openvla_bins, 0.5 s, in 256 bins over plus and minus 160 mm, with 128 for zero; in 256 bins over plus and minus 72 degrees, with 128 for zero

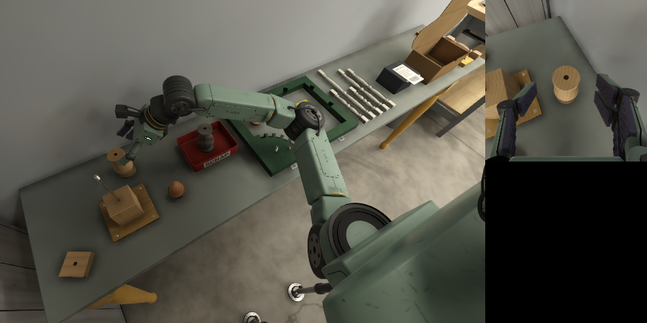R -328 -40 655, -75 44 50, -16 -85 51, 82. Base. Camera 690, 8 -53 -85

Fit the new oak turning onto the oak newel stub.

124 135 138 128 128 128 174 128 128 128
